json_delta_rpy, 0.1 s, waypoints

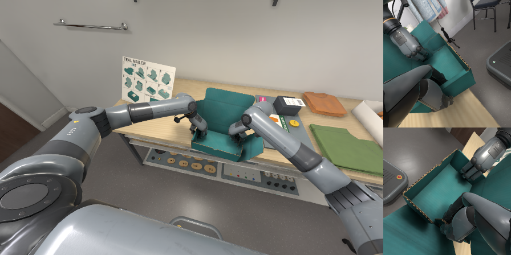R 567 -129 840, 2 -35 -94, 12 93 -35, 0, tips 17 32 122, 23 46 122, 6 46 120, -12 43 118. L 560 97 833, 1 15 -99, 6 99 15, 10, tips 17 -35 123, 25 -60 123, 6 -62 121, -14 -63 120. Base. Camera 124 19 1408, 64 16 -76, 24 -97 0

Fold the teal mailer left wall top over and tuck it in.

{"right": {"position": {"x": -2.4, "y": 0.4, "z": -7.0}, "rotation": {"roll": -0.8, "pitch": 1.3, "yaw": 0.2}, "thumb": {"thumb_x": 2.1, "thumb_y": 35.4, "thumb_z": -17.1}, "index": {"index_x": -1.0, "index_y": -18.1, "index_z": -10.6}, "middle": {"middle_x": 0.0, "middle_y": -8.2, "middle_z": -5.3}, "ring": {"ring_x": -0.1, "ring_y": -0.6, "ring_z": -0.3}}, "left": {"position": {"x": 8.9, "y": -0.4, "z": 1.2}, "rotation": {"roll": -4.7, "pitch": 0.2, "yaw": -0.4}, "grip": 0.07, "thumb": {"thumb_x": -0.3, "thumb_y": -1.8, "thumb_z": -0.5}, "index": {"index_x": -0.2, "index_y": 0.8, "index_z": -0.3}, "middle": {"middle_x": 0.0, "middle_y": 3.0, "middle_z": 0.0}, "ring": {"ring_x": 0.0, "ring_y": 0.9, "ring_z": 0.0}}}
